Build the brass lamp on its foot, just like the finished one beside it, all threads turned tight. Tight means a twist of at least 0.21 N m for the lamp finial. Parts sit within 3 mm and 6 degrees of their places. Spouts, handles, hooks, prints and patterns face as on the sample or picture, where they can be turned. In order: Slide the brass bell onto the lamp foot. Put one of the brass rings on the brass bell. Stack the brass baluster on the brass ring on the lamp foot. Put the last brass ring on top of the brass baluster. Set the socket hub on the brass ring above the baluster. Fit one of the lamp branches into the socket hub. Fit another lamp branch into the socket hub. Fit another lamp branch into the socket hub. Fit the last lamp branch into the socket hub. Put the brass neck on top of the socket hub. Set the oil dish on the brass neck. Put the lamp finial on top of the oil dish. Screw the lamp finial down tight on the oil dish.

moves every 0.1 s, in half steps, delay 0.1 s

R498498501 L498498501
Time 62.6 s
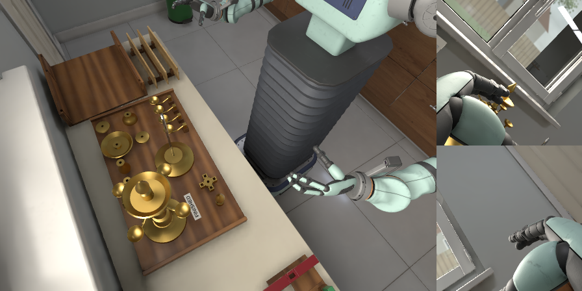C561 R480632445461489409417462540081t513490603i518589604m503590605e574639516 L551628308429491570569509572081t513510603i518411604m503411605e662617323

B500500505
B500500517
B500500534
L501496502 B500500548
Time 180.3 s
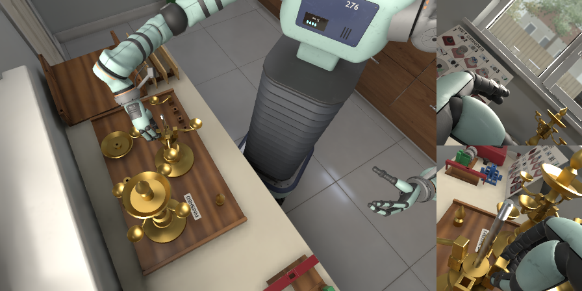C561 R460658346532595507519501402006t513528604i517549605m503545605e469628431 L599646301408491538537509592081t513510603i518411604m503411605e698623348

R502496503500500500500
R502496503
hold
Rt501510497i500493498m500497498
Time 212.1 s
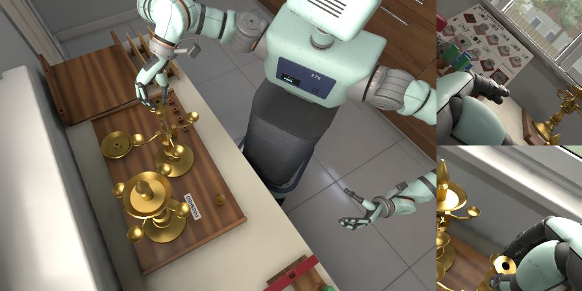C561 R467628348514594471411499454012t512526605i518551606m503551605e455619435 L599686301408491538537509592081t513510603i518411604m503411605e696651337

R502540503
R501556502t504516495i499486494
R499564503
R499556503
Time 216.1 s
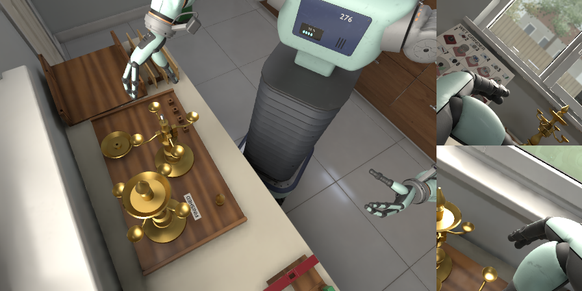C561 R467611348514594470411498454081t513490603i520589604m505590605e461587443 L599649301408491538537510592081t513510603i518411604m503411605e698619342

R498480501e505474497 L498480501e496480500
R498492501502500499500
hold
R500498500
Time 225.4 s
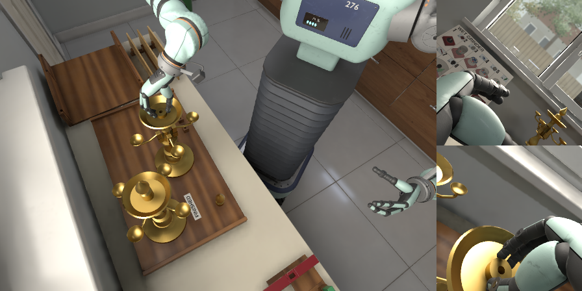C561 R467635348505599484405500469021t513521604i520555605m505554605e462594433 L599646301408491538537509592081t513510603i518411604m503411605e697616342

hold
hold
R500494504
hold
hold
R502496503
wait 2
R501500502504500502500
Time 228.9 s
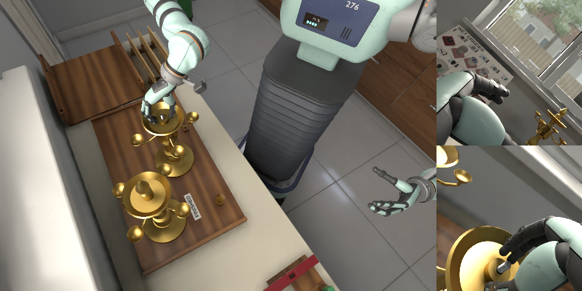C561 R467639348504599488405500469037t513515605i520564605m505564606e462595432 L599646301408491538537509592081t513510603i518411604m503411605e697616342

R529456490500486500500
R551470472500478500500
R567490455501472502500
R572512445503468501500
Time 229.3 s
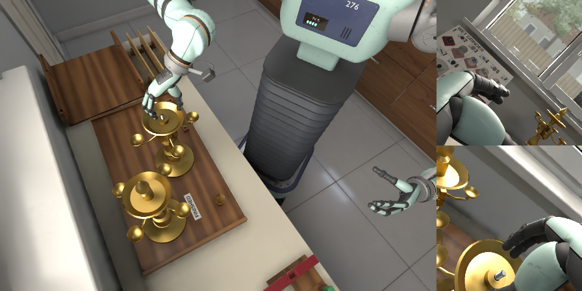C561 R473632345505599488408500460051t513507605i520571605m505572605e463593429 L599646301408491538537509592081t513510603i518411604m503411605e697616342

R570532442503466501500
R562548444501464502500
R557558447500464500500
R551566449500466500500
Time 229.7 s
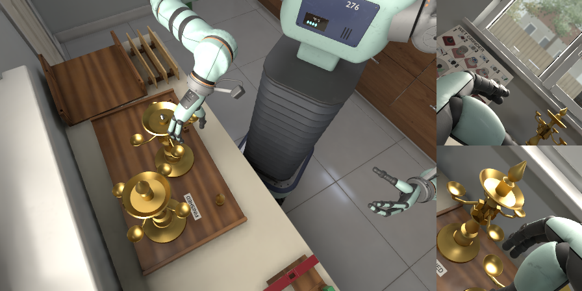C561 R490640331506600493423500436052t513507605i520571605m505572605e469602414 L599647301408491538537509592081t513510603i518411604m503411605e697616342

R545572450500466500500
R541578452499468503500
R536582455499470503500
R532584460498472501500
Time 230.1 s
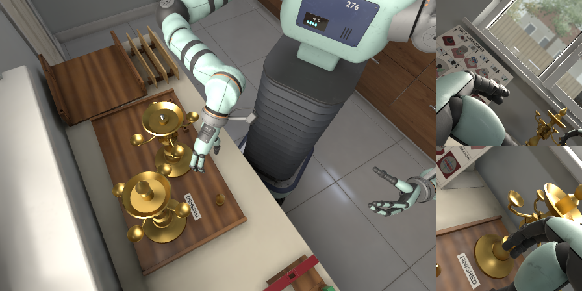C561 R500657319507600496442500419052t513507605i520571605m505572605e476614406 L599646301408491538537509592081t513510603i518411604m503411605e697616342

R528588465498476501500
R520592472498478501500
R515590479498482501500
R509574488498488501500
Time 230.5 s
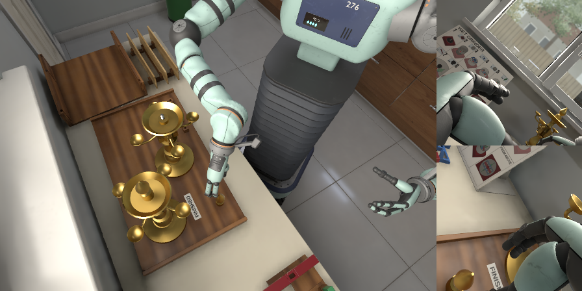C561 R505677311507600497457500410052t513507605i520571605m505572605e484624401 L599646301408491538537509592081t513510603i518411604m503411605e697616342

R503552498500494500500
R499526503
R498508504
hold
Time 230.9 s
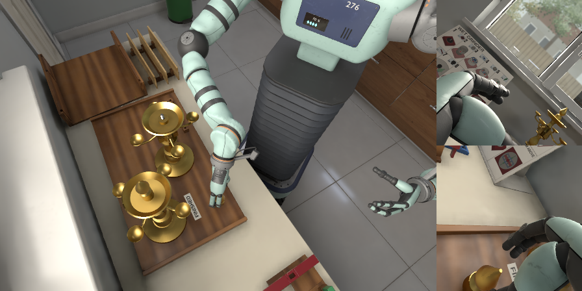C561 R506687310507600498461501408052t513507605i520571605m505572605e486628401 L599646301408491538537509592081t513510603i518411604m503411605e697616342

hold
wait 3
R498498501
hold
hold
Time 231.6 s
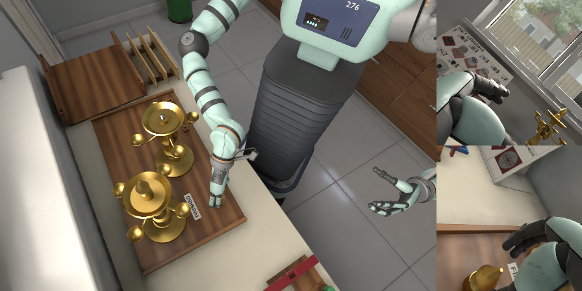C561 R506687310507600498461500408052t513507605i520571605m505572605e486628401 L599646301408491538537509592081t513510603i518411604m503411605e697616342

R499496503
hold
R499502503t500506500i500495500m500495500
R499514503498498501500e503502498
R499522503i500495500m500495500
R501522502t500504500i500495500m500495500
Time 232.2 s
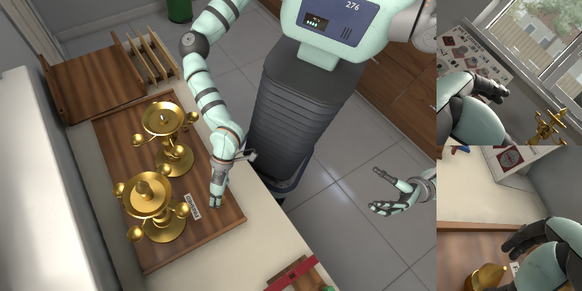C561 R506689310506600497462500408043t513512605i520567605m505568605e486628401 L599646301408491538537509592081t513510603i518411604m503411605e697616342

R502520503t500504500i500495500m500495500
R499514503t500504500i500495500m500495500
R499508503t500504500i500495500m500495500
Rt500504500i500495500m500495500
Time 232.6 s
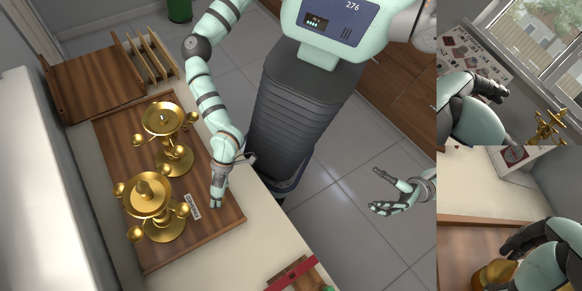C561 R506694309506600497462500408034t513516605i520562605m505562605e488630401 L599646301408491538537509592081t513510603i518411604m503411605e697616342

Rt500504500i500495500m500495500
R499498503t500505500i500495500m500494500
Rt500505500i500495500m500494500
Rt500502500i500499500m500499500
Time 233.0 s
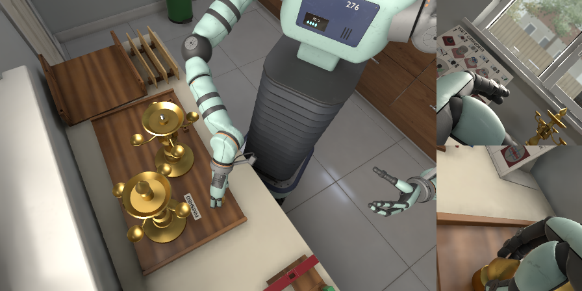C561 R506694310506600497462500408025t513519605i520556606m505557606e488631401 L599646301408491538537509592081t513510603i518411604m503411605e697616342

Rt500507498i499498499m500497498
Rt500513496i499496498m500495497
Rt501515496i499494498m500493497
hold
Ri499493499
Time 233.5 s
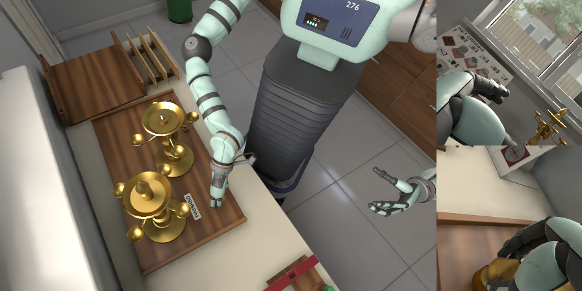C561 R506694310506600497462500408023t513520604i520556605m506557605e488631401 L599646301408491538537509592081t513510603i518411604m503411605e697616342

hold
hold
R499476503t500510498i499496499m499495498
R499454503500498500500
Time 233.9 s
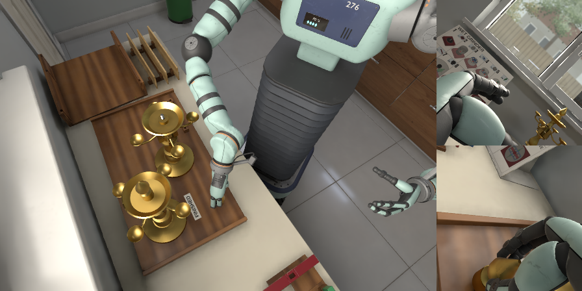C561 R506694310506600497462500408023t513520604i520555605m506556605e488631401 L599646301408491538537509592081t513510603i518411604m503411605e697616342

R497428507
R492406514499496498500
R487396522t501512497i500495498m500494498e460446515
R483396526500496500500t501514497i500494498m500493498e459442517
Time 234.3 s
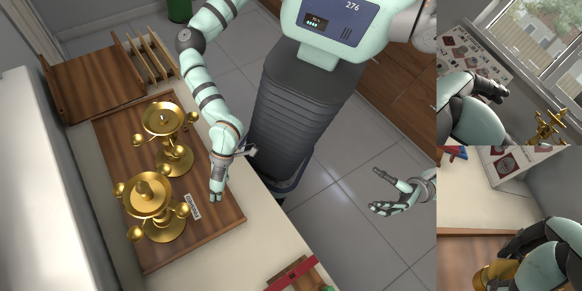C561 R506680311507600497464499407024t513520604i520556605m505557605e483625402 L599647301408491538537509592081t513510603i518411604m503411605e697616342

R480398533500494500500e461444524
R476400538502494499500e461444528
R473402540502494499500e464442533
R469406542500494500500
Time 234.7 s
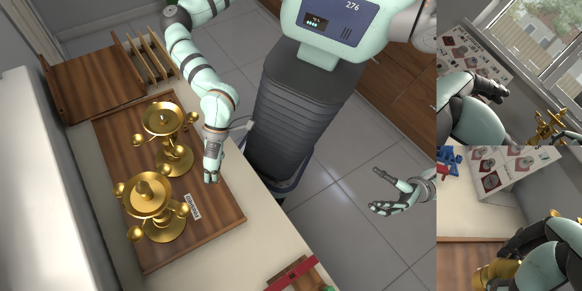C561 R501659317507600497467499406023t513520604i520555605m505557605e474612408 L599646301408491538537509592081t513510603i518411604m503411605e697616342

R465406547500494500500
R461410551502494499500
R456414552502494499500
R453416554500494500500
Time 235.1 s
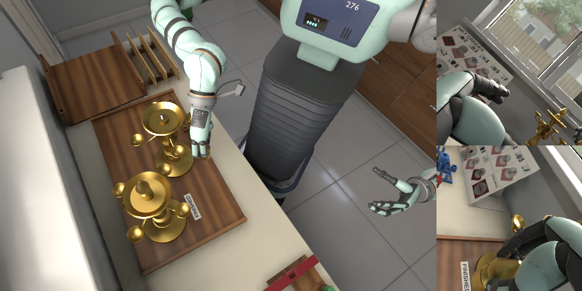C561 R493638328507600497472499404023t513520605i520555605m505557606e465598421 L599646301408491538537509592081t513510603i518411604m503411605e697616342

R448422557500494500500
R442430558500494500500
R434442558500494500500
R428460555502494499500
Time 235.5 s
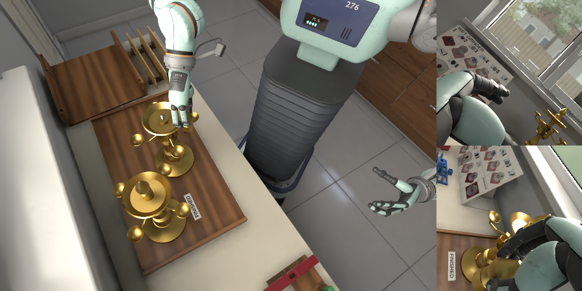C561 R483624338507600497476499403023t513520605i520555605m505557606e462591432 L599646301408491538537509592081t513510603i518411604m503411605e697616342

R432488543502496499500
R444512527500498500500
R465524512
R486524504
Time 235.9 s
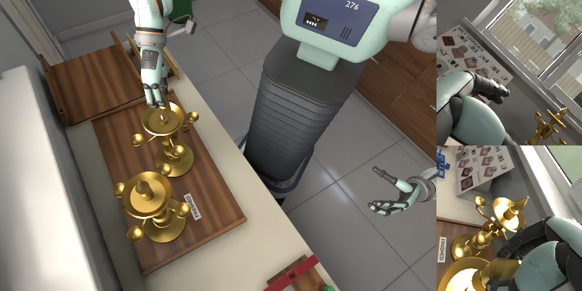C561 R468622348507600498479499402023t513520604i520555605m505557606e461591444 L599646301408491538537509592081t513510603i518411604m503411605e697616342

R497514502
hold
hold
hold
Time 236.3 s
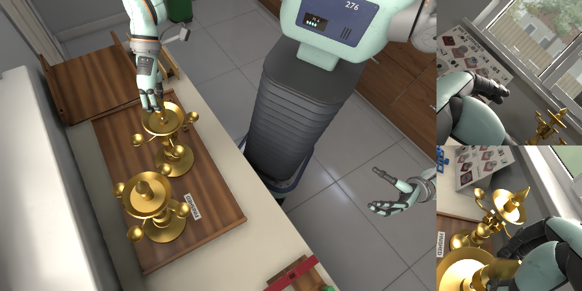C561 R467625348507600498479500402023t513520605i520555605m505557606e461592444 L599646301408491538537509592081t513510603i518411604m503411605e697616342

R502496503500498500500
hold
R501496502e501490497
Re502472499
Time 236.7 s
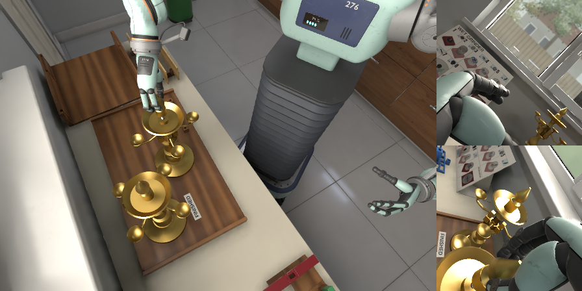C561 R467625348507600498480500402023t513520605i520555605m505557606e461592444 L599646301408491538537509592081t513510603i518411604m503411605e697616342

Re503458505
Re503456501
Re508456498
Re508458498
